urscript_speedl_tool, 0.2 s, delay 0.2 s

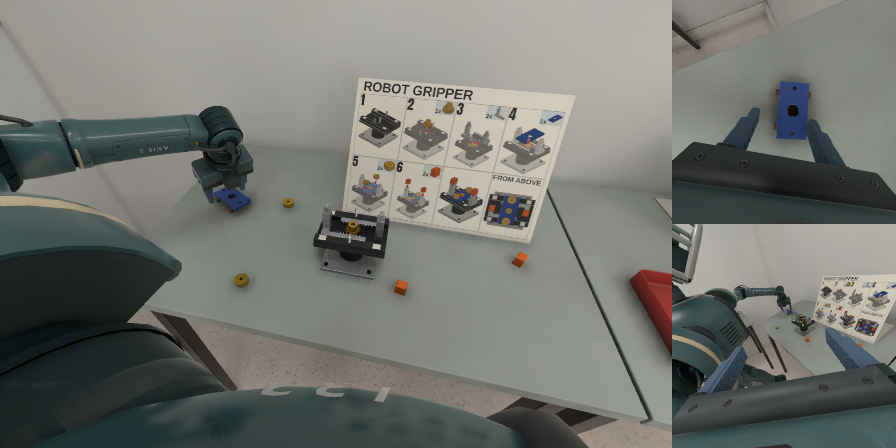R 390 123 -34, -72 19 66, 68 5 73, 110. L -258 430 544, -28 90 33, 77 0 64, 66. Base. Head 33 45. Camera 485, 0 70 71, 100 0 0

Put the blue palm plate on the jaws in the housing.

speedl(in_tool([0.000, 0.000, 0.000, 0.00, 0.00, 0.00]), a=5) # right
rq_move(0) # right
speedl(in_tool([0.004, 0.015, 0.015, 0.06, 0.03, -0.14]), a=5) # left
rq_move(102) # left
set_base([0.000, 0.000, 0.00])
set_head([0.00, 0.00])
